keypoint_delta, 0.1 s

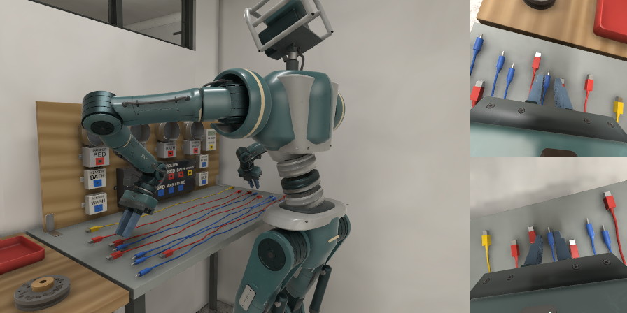R 109 338 1473, 32 82 47, 83 0 -56, 24. L -322 339 826, -32 82 -48, -83 0 56, 22. Base. Camera 1188, 0 13 99, 100 -2 0

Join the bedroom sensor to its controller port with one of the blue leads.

R500507500 L499507499 B500500500
